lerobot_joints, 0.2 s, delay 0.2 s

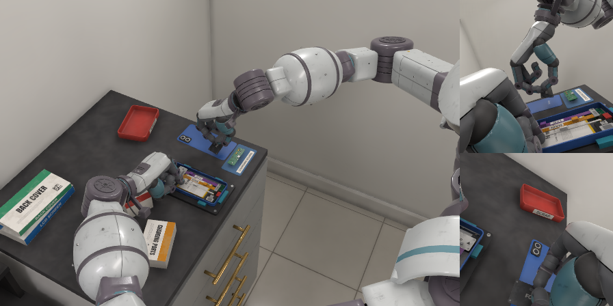R joints 79 50 -64 116 39 -85 66, 697 -192 937, -5 0 -100, 99 -14 -5, 0, tips 23 48 133, 28 67 134, 9 56 78. L joints 91 35 -82 78 141 -53 -67, 720 -22 924, -23 -49 -84, -13 87 -47, 0, tips 29 -55 100, 25 -63 154, 9 -54 93. Torso joints 477. Base. Camera 218 628 1911, 32 -60 -73, -88 -47 0
{"right_j1.pos": 79.3, "right_j2.pos": 50.4, "right_j3.pos": -63.6, "right_j4.pos": 116.3, "right_j5.pos": 39.4, "right_j6.pos": -84.9, "right_j7.pos": 66.5, "right_grip.pos": 0, "right_thumb_x.pos": 23.2, "right_thumb_y.pos": 48.4, "right_thumb_z.pos": 133.4, "right_index_x.pos": 27.9, "right_index_y.pos": 67.0, "right_index_z.pos": 134.0, "right_middle_x.pos": 8.9, "right_middle_y.pos": 56.1, "right_middle_z.pos": 78.0, "left_j1.pos": 90.6, "left_j2.pos": 35.2, "left_j3.pos": -82.3, "left_j4.pos": 78.4, "left_j5.pos": 141.1, "left_j6.pos": -53.1, "left_j7.pos": -67.1, "left_grip.pos": 0, "left_thumb_x.pos": 29.3, "left_thumb_y.pos": -54.5, "left_thumb_z.pos": 99.8, "left_index_x.pos": 25.3, "left_index_y.pos": -62.7, "left_index_z.pos": 154.4, "left_middle_x.pos": 8.6, "left_middle_y.pos": -54.4, "left_middle_z.pos": 93.1, "t1.pos": 477.3, "forward.pos": 0.0, "left.pos": 0.0, "turn_left.pos": 0.0}

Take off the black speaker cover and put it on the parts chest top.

{"right_j1.pos": 77.0, "right_j2.pos": 51.6, "right_j3.pos": -63.4, "right_j4.pos": 113.3, "right_j5.pos": 38.2, "right_j6.pos": -80.5, "right_j7.pos": 64.5, "right_grip.pos": 0, "right_thumb_x.pos": 26.2, "right_thumb_y.pos": 57.4, "right_thumb_z.pos": 128.4, "right_index_x.pos": 28.8, "right_index_y.pos": 61.9, "right_index_z.pos": 132.2, "right_middle_x.pos": 8.9, "right_middle_y.pos": 56.1, "right_middle_z.pos": 77.9, "left_j1.pos": 90.3, "left_j2.pos": 34.2, "left_j3.pos": -83.3, "left_j4.pos": 77.4, "left_j5.pos": 140.1, "left_j6.pos": -52.7, "left_j7.pos": -67.1, "left_grip.pos": 0, "left_thumb_x.pos": 29.4, "left_thumb_y.pos": -55.1, "left_thumb_z.pos": 99.8, "left_index_x.pos": 22.4, "left_index_y.pos": -72.5, "left_index_z.pos": 156.4, "left_middle_x.pos": 8.3, "left_middle_y.pos": -54.2, "left_middle_z.pos": 92.5, "t1.pos": 476.0, "forward.pos": -0.1, "left.pos": -0.1, "turn_left.pos": 0.0}
